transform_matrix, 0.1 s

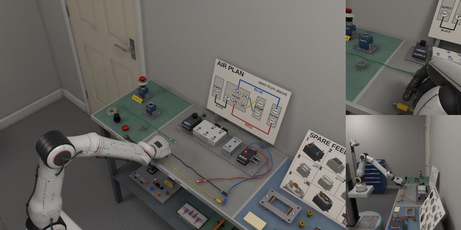R 660 52 21, 9 42 -90, 100 -4 8, 13, tips 24 42 155, 25 91 157, 9 62 105, -14 57 94, -30 56 84. Base. Camera -125 -820 1307, 55 50 -66, 67 -75 -1
matrix: -0.001 0.996 0.086 0.660 0.908 -0.035 0.418 0.052 0.419 0.078 -0.904 0.021; gripper: 0.013; thumb: 0.024 0.042 0.155; index: 0.025 0.091 0.157; middle: 0.009 0.062 0.105; ring: -0.014 0.057 0.094; little: -0.030 0.056 0.084
base: 0.000 0.000 0.000

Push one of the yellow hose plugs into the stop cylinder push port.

matrix: 0.000 0.996 0.085 0.662 0.908 -0.035 0.418 0.052 0.420 0.078 -0.904 0.019; thumb: 0.024 0.043 0.155; index: 0.025 0.090 0.157; middle: 0.009 0.062 0.106
